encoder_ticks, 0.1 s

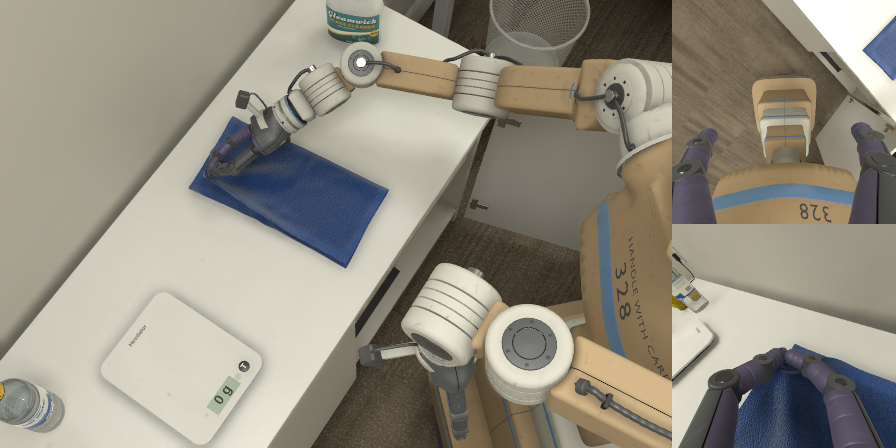R joints 29 35 8 60 -44 -13 144, 613 -475 790, 87 19 -45, -3 -90 -43, 0, tips 0 -7 147, 0 8 148. L joints 157 -18 -144 67 4 85 -46, 362 -8 1111, -7 0 -100, 0 -100 0, 126, tips 0 75 146, 0 -74 147. Torso joints 412. Camera 490 146 1996, -5 -37 -93, -98 20 -3
2380,2446,2136,2734,1545,1904,3683,0,0,-7,147,0,8,148,3830,1840,414,2809,2097,3010,1529,126,0,75,146,0,-74,147,412

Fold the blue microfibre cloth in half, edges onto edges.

2428,2412,2110,2638,1596,1904,3656,0,0,28,122,0,-41,107,3829,1840,414,2809,2096,3010,1529,126,0,75,146,0,-74,147,412
